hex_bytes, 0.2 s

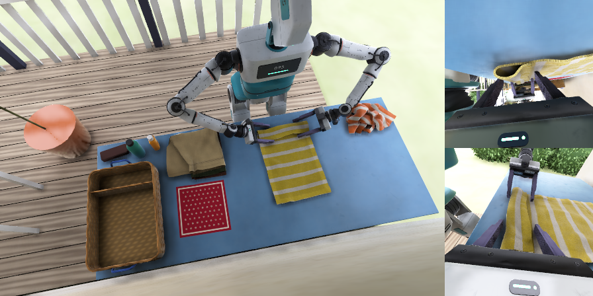R 231 1271 594, 86 49 15, 17 -1 -99, 87. L 392 1271 627, -86 49 -15, 17 0 -99, 87. Base. Camera 1296, -3 93 37, 100 3 0

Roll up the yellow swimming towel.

8017948038008008008BF7FD7A18038008008008B5800800800
